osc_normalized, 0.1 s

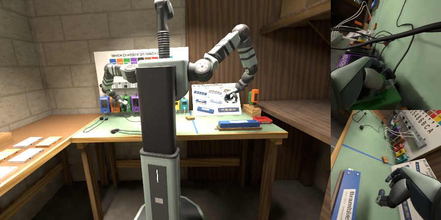R 333 -378 174, 0 0 -100, 42 91 0, 14, tips 14 21 90, 14 58 91, 5 37 62, -9 33 55. L 419 521 72, 30 8 -95, -25 97 1, 16, tips 13 -25 104, 20 -54 106, 4 -53 105, -8 -36 47. Base. Camera -887 -302 447, 92 30 -25, 30 -95 -5

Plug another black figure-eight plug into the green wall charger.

[0.000, 0.000, 0.000, 0.000, 0.000, 0.000, 0.65, 0.000, 0.000, 0.000, 0.000, 0.000, 0.000, 0.000, 0.000, 0.000, 0.000, 0.000, 0.000, 0.000, 0.000, 0.000, 0.000, 0.000, 0.000, 0.98, 0.000, 0.000, 0.000, 0.000, 0.000, 0.000, 0.000, 0.000, 0.000, 0.000, 0.000, 0.000, 0.000, 0.000, 0.000]
